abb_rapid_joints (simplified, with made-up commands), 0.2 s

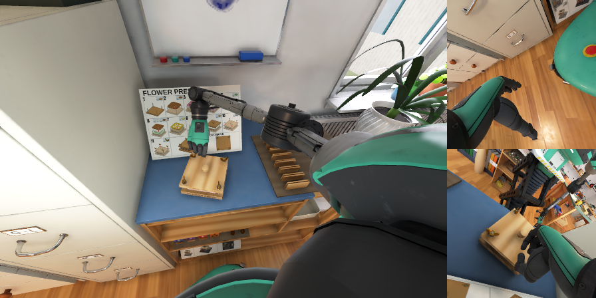R joints 69 30 -66 51 95 -107 -129, 502 -231 893, 3 1 -100, -86 51 -2, 0, tips 18 36 105, 19 58 106, 6 43 73, -10 40 65, -21 39 58. L joints -15 39 -53 58 -43 -21 99, 50 374 457, -34 19 -92, -94 -2 34, 96, tips 15 12 123, 21 -106 124, 4 -106 125, -13 -107 122, -28 -104 102. Torso joints 311. Base. Head -33 43. Camera 96 -45 1368, 58 -40 -72, -54 -84 3
T_ROB_R: MoveAbsJ [68.9,30.1,-66.5,50.8,95.1,-107.4,-129.1], v10, fine, tool0;
T_ROB_R: g_MoveTo 0.2;
T_ROB_R: Set_thumb [17.7,35.6,104.9];
T_ROB_R: Set_index [18.5,58.5,106.3];
T_ROB_R: Set_middle [6.4,43.2,72.7];
T_ROB_R: Set_ring [-10.0,40.2,64.7];
T_ROB_R: Set_little [-21.1,39.1,58.3];
T_ROB_L: MoveAbsJ [-15.4,39.0,-53.5,57.5,-43.4,-20.9,99.3], v10, fine, tool0;
T_ROB_L: g_MoveTo 96.0;
T_ROB_L: Set_thumb [15.0,12.0,123.1];
T_ROB_L: Set_index [21.1,-105.7,124.2];
T_ROB_L: Set_middle [4.0,-106.2,125.3];
T_ROB_L: Set_ring [-12.6,-106.9,121.5];
T_ROB_L: Set_little [-28.2,-104.4,102.2];
Set_torso [310.7];
Set_base [0.0,0.0,0.0];
Set_head [-32.7,42.7];

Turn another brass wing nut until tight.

T_ROB_R: MoveAbsJ [72.6,21.9,-69.3,40.8,91.1,-109.6,-139.7], v200, fine, tool0;
T_ROB_R: g_MoveTo 3.0;
T_ROB_R: Set_thumb [17.7,33.7,106.1];
T_ROB_R: Set_index [18.0,60.4,107.4];
T_ROB_R: Set_middle [6.4,43.2,74.8];
T_ROB_R: Set_ring [-9.8,40.3,66.5];
T_ROB_R: Set_little [-20.9,39.1,60.2];
T_ROB_L: MoveAbsJ [-15.4,39.0,-53.5,57.5,-43.5,-20.9,99.4], v10, fine, tool0;
Set_base [0.0,-0.1,0.0];
